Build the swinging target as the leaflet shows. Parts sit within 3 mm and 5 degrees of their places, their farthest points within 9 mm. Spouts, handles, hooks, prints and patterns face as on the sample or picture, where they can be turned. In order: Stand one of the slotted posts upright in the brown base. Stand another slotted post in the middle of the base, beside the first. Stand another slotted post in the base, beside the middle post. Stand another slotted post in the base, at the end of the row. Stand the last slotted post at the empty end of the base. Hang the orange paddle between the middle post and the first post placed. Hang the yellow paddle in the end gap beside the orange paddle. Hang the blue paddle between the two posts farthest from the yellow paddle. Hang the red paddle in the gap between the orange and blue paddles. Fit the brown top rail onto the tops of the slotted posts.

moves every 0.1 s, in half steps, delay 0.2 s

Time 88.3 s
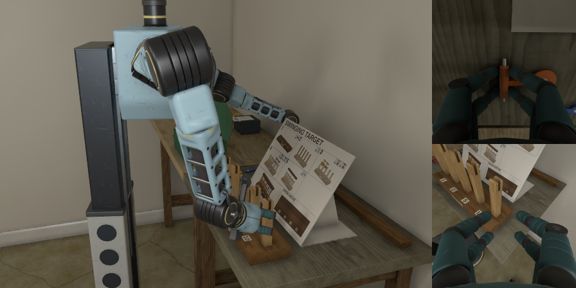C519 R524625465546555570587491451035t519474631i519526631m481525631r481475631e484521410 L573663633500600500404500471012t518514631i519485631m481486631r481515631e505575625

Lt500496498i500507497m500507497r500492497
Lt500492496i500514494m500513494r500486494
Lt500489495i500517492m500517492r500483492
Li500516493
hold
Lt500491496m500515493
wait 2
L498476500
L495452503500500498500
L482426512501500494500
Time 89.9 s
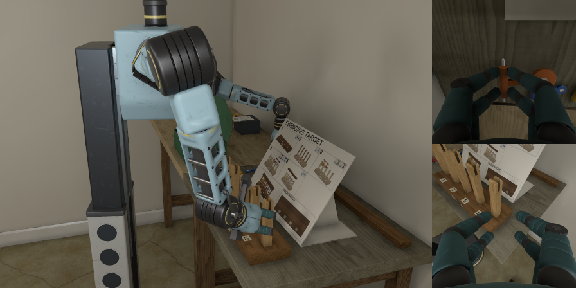C519 R525625465546555570587491451035t519474631i519526631m481525631r481475631e484521410 L564649639512599508405514472008t518511630i519487630m481488631r481512631e485570646

L358452514538510446500
L364450494538510444500
L372446470538510444500
L378442451537510440500
L384438429535510438500
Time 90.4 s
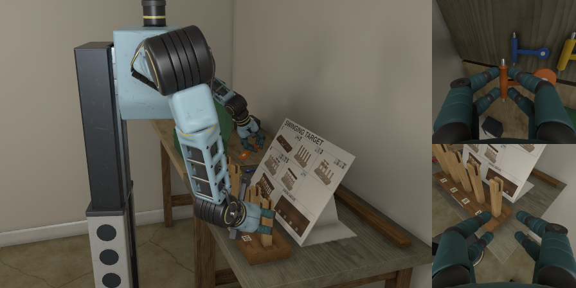C519 R524625465546555570587491451035t519474631i519526631m481525631r481475631e484521410 L538639644548581532417554487008t518511630i519487630m481488631r481512631e461548661

L391434414531510439500
L398432398527508440500
L406436386524506444500
L414442376518504449500
L421448369515504452500
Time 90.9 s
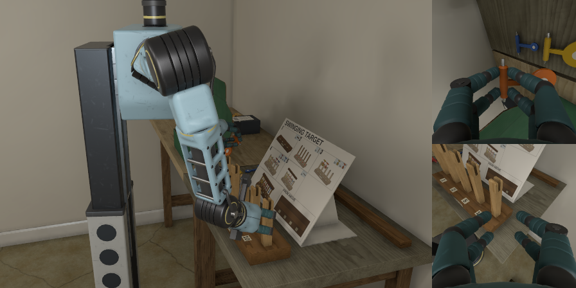C519 R524625465546555570587491451035t519474631i519526631m481525631r481475631e484521410 L517626627577548542445583507008t518511630i519487630m481488631r481512631e455552660

L429454361512504457500e444622425
L439460355509504462500
L450466351503506465500e445610399
L459472347500506469500e439598388
L467478345496508472500e433584377
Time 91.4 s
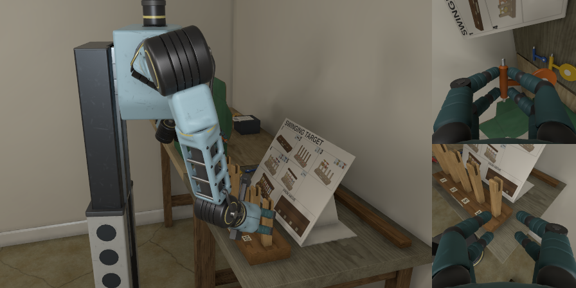C519 R524625465546555570587491451035t519474631i519526631m481525631r481475631e484521410 L504616599588521543471594515008t518511630i519487630m481488631r481512631e443576645

L477482342493508475500e448574372
L487488342490510480500
L497494342488510482500
L511502343485512485500
L526510346483512487500
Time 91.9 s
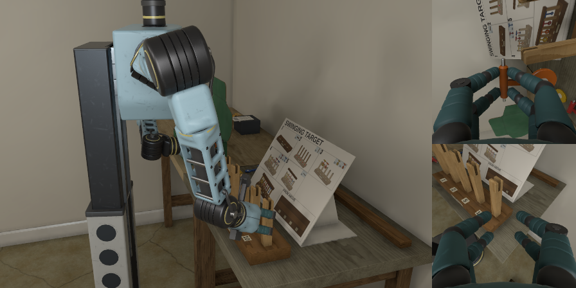C519 R524625465546555570586491451035t519474631i519526631m481525631r481475631e484521411 L499613568592508539487599511008t518511630i519487630m481488631r481512631e434591620

L543520359482512489500
L558528380482512493500
L563530418485510497500
L558528456
L541520482
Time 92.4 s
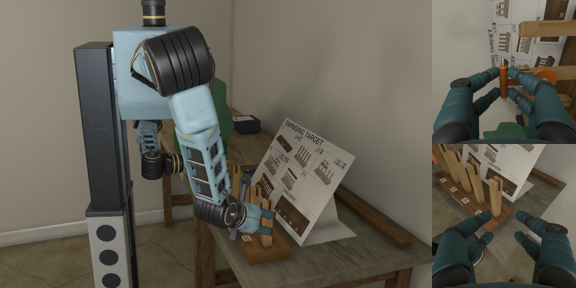C519 R524625464546555570586491451035t519474631i519526631m481525631r481475631e484521410 L508617541595504532495600501008t518511630i519487630m481488631r481512631e440599597

hold
L508504500498502500500
hold
hold
L498500500
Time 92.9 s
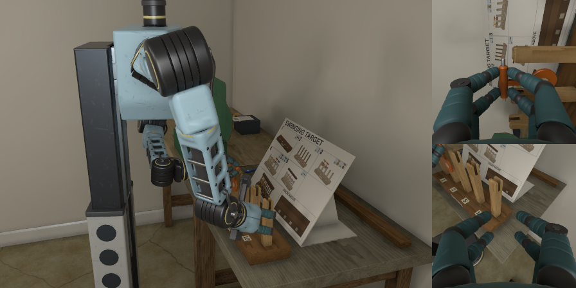C519 R524625465546555570587491451035t519474631i519526631m481525631r481475631e484521410 L513620539595505530495600498008t518511630i519487630m481488631r481512631e443600595

L505502503502500500500
L518506509504498501500
L527512511506496501500
L525522511
L516528507
L505532505
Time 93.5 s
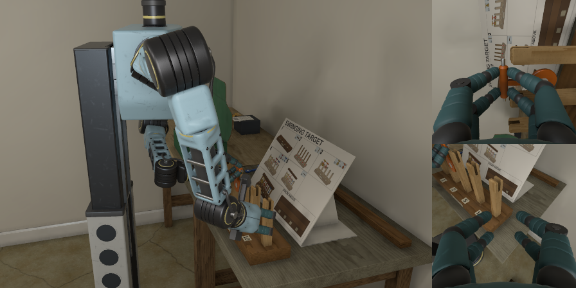C519 R524625465546555570587491451035t519474631i519526631m481525631r481475631e484521410 L516621540595505532495600501008t518511630i519487630m481488631r481512631e445600594

L501534504
L498534502
L498526502
L498516502
hold
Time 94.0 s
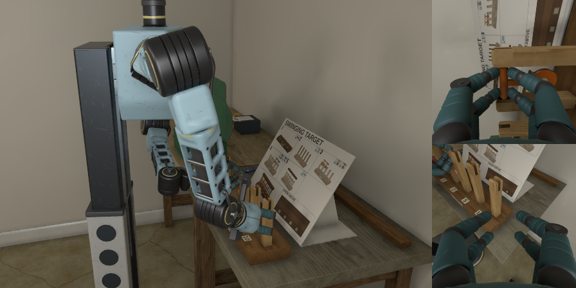C519 R524625465546555570587491451035t519474631i519526631m481525631r481475631e484521410 L517628540595504532495600501008t518511630i519487630m481488631r481512631e446600592

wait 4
Lt500496498i500508497m500508497r500492497
Lt500501500i500501500m500501500r500499500
Lt500502500i500498500m500498500r500502500
Lt500504500i500496500m500496500r500504500
Lt500506500i500494500m500494500r500506500
Lt500506500i500494500m500494500r500506500
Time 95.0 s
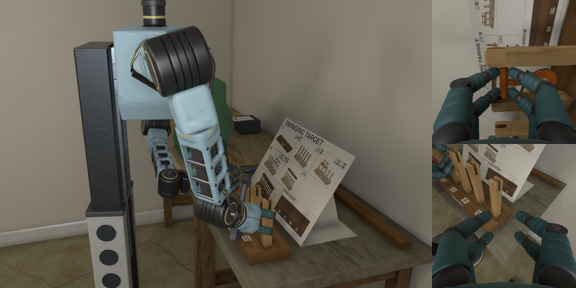C519 R524625465546555570587491451035t519474631i519526631m481525631r481475631e484521410 L517629540595505532495600501012t518513631i519485631m481486631r481514631e446600592

Li500497500m500496500r500504500
hold
L487500498
L467498490
L447500492499502504500t500501500i500499500m500499500r500501500
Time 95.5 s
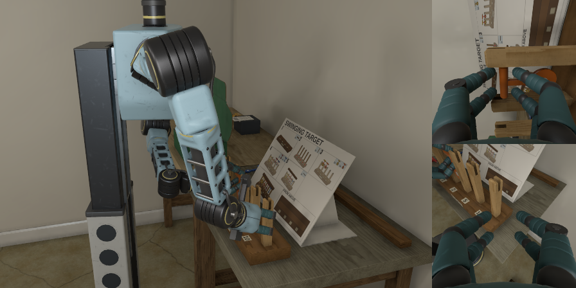C519 R524625465546555570587491451035t519474631i519526631m481525631r481475631e484521410 L517629540595505532495600501023t518520631i519480631m481480631r481520631e446600592

L437504500496504509500
L434514527492506520500m500499500
L435528562486506531500m500499500
L438538596484504542500
L442544620485500548500
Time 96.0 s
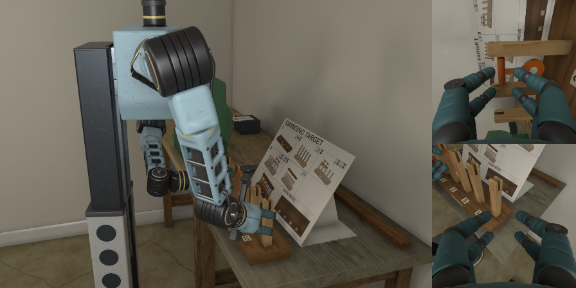C519 R524625464546555570587491451035t519474631i519526631m481525631r481475631e484521410 L507630541595512529488599499025t518521631i519479631m481480631r481521631e439598598

L449544633489496549500e467454623
L454542638493490548500
L459538641497486547500
L465534644501482547500
L470530647505478546500
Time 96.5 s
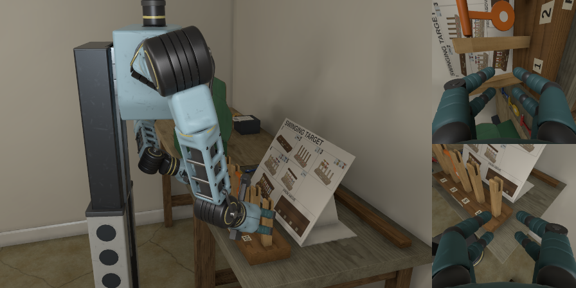C519 R524625465546555570587491451035t519474631i519526631m481525631r481475631e484521411 L496640565585545528456589490025t518521631i519479631m481479631r481521631e432589622

L477526649507476546500
L483522652509474547500e523440583
L492516655509474547500
L502510655510474549500
L514502654508474549500
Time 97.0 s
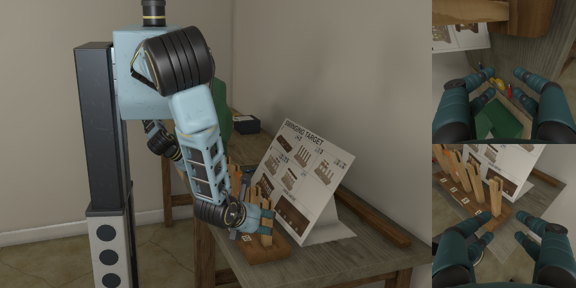C519 R524625465546555570587491451035t519474631i519526631m481525631r481475631e484521410 L490646595561568540432571484025t518521631i519479631m481479631r481521631e434576640

L532494651504476550500
L551486645496480552500
L577478629486486552500
L599472609471492549500
L615468577458498543500
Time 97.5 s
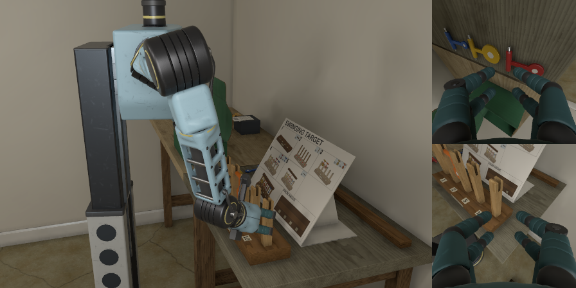C519 R524625465546555570587491451035t519474631i519526631m481525631r481475631e484521410 L494647625528583548414544474025t518521631i519479631m481479631r481521631e447559656

L623466545446504535500
L616474518442508524500
L600486498442510516500
L574504491453508509500
L548524486464508505500
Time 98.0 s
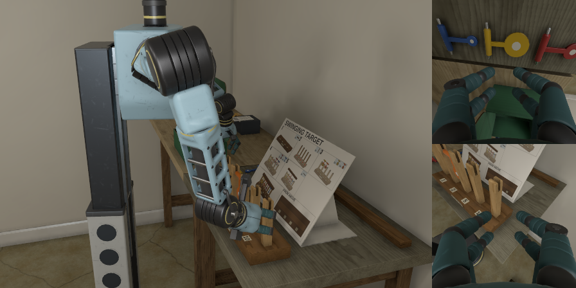C519 R525625465546555570587491451035t519474631i519526631m481525631r481475631e484521410 L516642638503598520406510468026t518521631i519479631m481479631r481521631e458550660

L528530488478506502500
hold
hold
hold
hold
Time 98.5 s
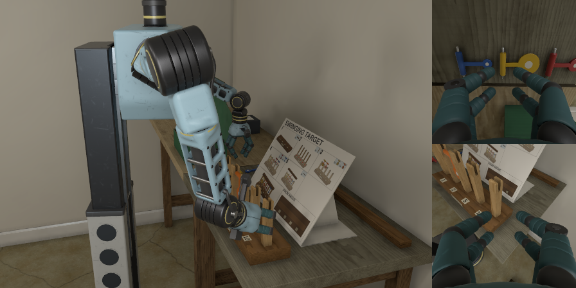C519 R525625465546555570587491451035t519474631i519526631m481525631r481475631e484521410 L525646635500600500404500471026t518521631i519479631m481479631r481521631e459559658

hold
L500522500
L500542500
L502560498
L500564498
L500560500
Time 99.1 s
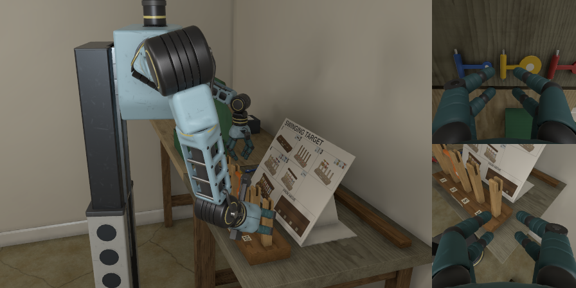C519 R525625465546555570587491451035t519474631i519526631m481525631r481475631e484521410 L525650635500600500404500471026t518521631i519479631m481479631r481521631e459563656

L498552498
L500544500
L498538500
L498526500
hold
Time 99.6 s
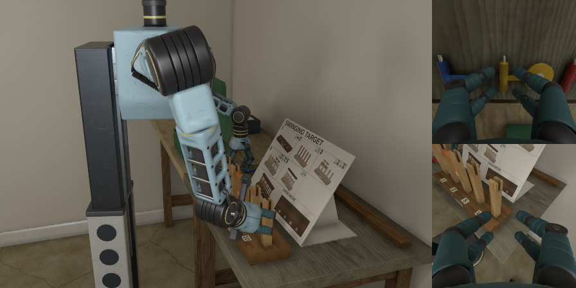C519 R524625465546555570587491451035t519474631i519526631m481525631r481475631e484521411 L525661635500600500404500471026t518521631i519479631m481479631r481521631e460571651

hold
hold
Lt500496500i500504500m500505500r500495500
hold
Lt500496500i500504500r500495500
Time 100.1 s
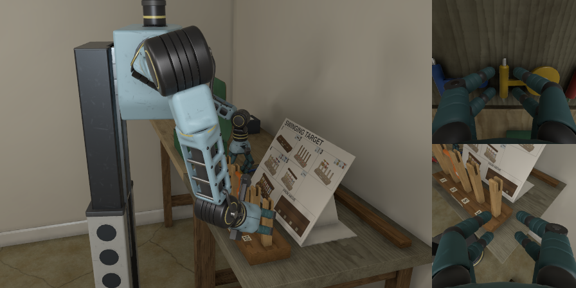C519 R524625465546555570587491451035t519474631i519526631m481525631r481475631e484521410 L525663635500600500404500471024t518520631i519480631m481479631r481521631e460572651

Lt500496500i500504500m500505500r500494500
Lt500496500i500504500m500505500
Lt500496500i500504500m500505500r500494500
Lt500496500i500504500m500505500r500494500
Lt500501500i500504500m500505500r500494500
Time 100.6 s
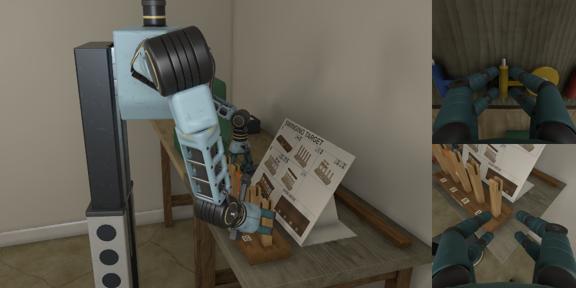C519 R524625465546555570587491451035t519474631i519526631m481525631r481475631e484521410 L525663635500600500404500471012t518514631i519486631m481486631r481515631e460572651

Lt500499500i500501499m500502499r500497499
Lt500496498i500507497m500508497r500491496
Lt500490497i500512495m500513494r500486494
Lt500489495i500516493m500516492r500483492
Lt500490496
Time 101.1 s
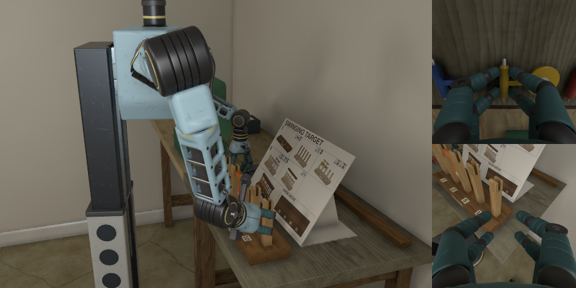C519 R524625465546555570587491451035t519474631i519526631m481525631r481475631e484521410 L525663635500600500404500471009t518513631i519487631m481488631r481513631e460572651

L498502500
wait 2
L498478500
L498450500
L495418503504500497500
L484402503509500496500
L462410504526504489500
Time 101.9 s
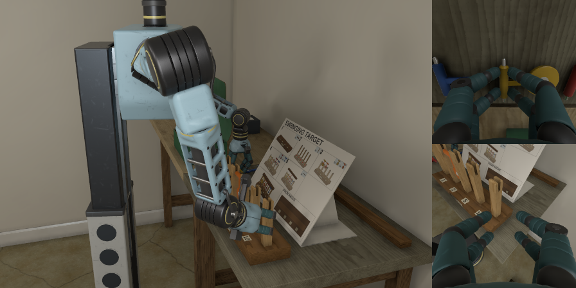C519 R525625465546555570587491451035t519474631i519526631m481525631r481475631e484521410 L525659635500600500404500471008t518512630i519488630m481488631r481513631e459568653

L439428500542510484500
L421456491555514477500
L411476483558516474500
L409488471559518470500
L410488459558520466500
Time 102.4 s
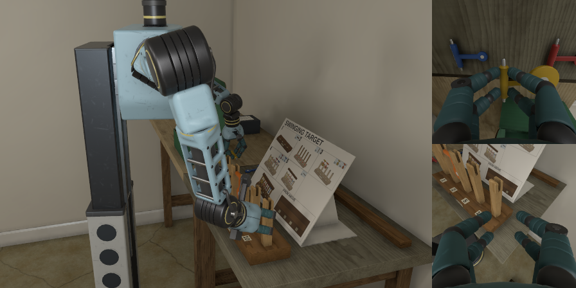C519 R524625465546555570587491451035t519474631i519526631m481525631r481475631e484521410 L516645636511596524404516478008t518512630i519488630m481488631r481513631e456551660

L410482438557520460500
L414472417554520455500
L422462393543520451500
L434454374533520449500
L452448361520520445500e437582417
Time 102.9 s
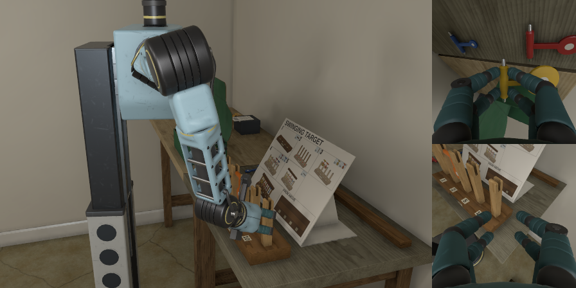C519 R524625465546555570587491451035t519474631i519526631m481525631r481475631e484521411 L499641626539574555411545503008t518512630i519488630m481488631r481513631e443565652

L471446355509520443500e451574416
L487446354497520444500e466568419
L501448353489520443500e476562419
L514450354482520440500
L524454354475520438500
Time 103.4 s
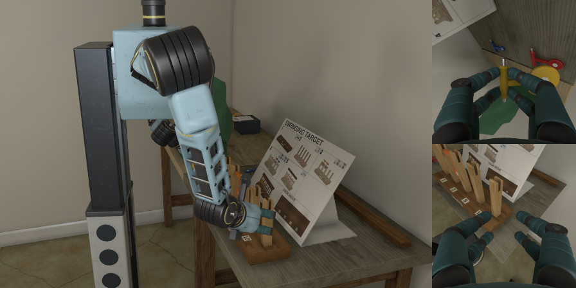C519 R524625465546555570587491451035t519474631i519526631m481525631r481475631e484521411 L492630598569547554435574519008t518512630i519488630m481488631r481513631e432580636

L533458361471520438500
L539464370469520439500
L545474387471518445500
L547484407474516452500
L548496435480514463500
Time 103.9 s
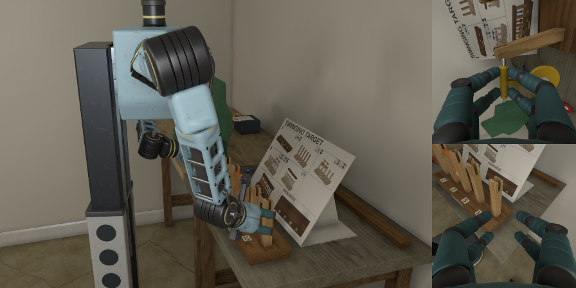C519 R524625465546555570586491451035t519474631i519526631m481525631r481475631e484521410 L497620570590521539473596509008t518512630i519488630m481488631r481513631e433591620

L547506460487510474500
L535510481
hold
hold
hold
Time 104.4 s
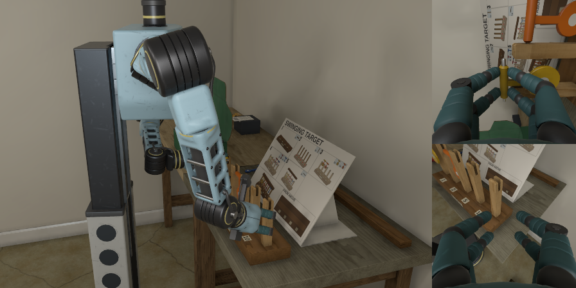C519 R524625465546555570587491451035t519474631i519526631m481525631r481475631e484521410 L506620559595505531495600499008t518512630i519488630m481488631r481513631e439595613

hold
hold
hold
L501500504
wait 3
L511502506502500500500
L525506511
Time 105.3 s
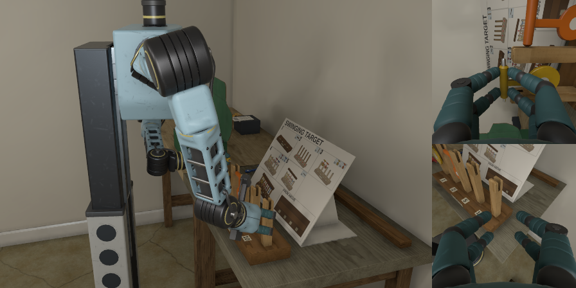C519 R524625465546555570587491451035t519474631i519526631m481525631r481475631e484521410 L507620559595505531495600499008t518512630i519488630m481488631r481513631e439595614

L527516513504500501500
L520524510
L509530506
L503532504
L498532502
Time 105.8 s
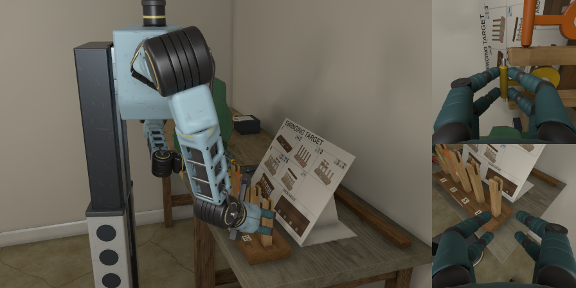C519 R524625465546555570587491451035t519474631i519526631m481525631r481475631e484521410 L511623560595505531495600501008t518512630i519488630m481488631r481513631e441596614

L498532502
hold
L500512502
hold
hold
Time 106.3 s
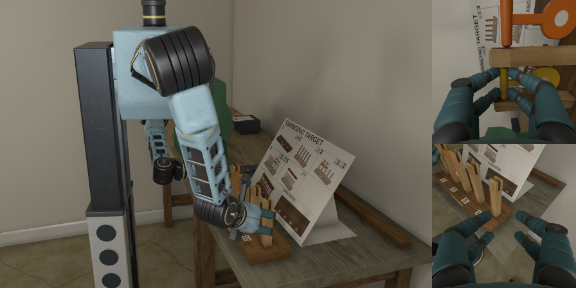C519 R524625465546555570587491451035t519474631i519526631m481525631r481475631e484521410 L511628560595505531495600501008t518512630i519488630m481488631r481513631e442597612

hold
Lt500493497i500512495m500511495r500488495
Lt500498499i500504499m500504499r500496499
Lt500501500i500499500m500499500r500501500
L498500502t500503500i500497500m500497500r500503500
Lt500505500i500495500m500495500r500505500
Lt500506500i500494500m500494500r500506500
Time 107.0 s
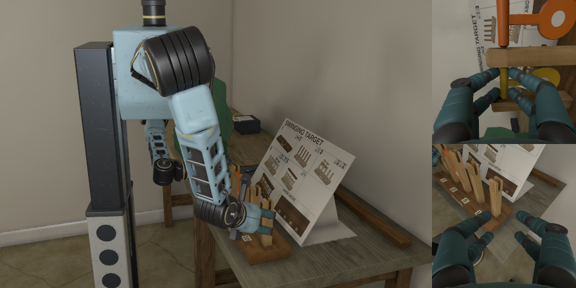C519 R524625465546555570587491451035t519474631i519526631m481525631r481475631e484521410 L511629560595505531495600501012t518514631i519486631m481486631r481515631e442597612

hold
Lr500502500
Rt500505500i500495500m500496500r500504500 L496500501i500499500
Rt500507498i500489497m500488497r500511497 L476498494
Rt500504500i500496500m500496500r500504500 L455494489500500498500
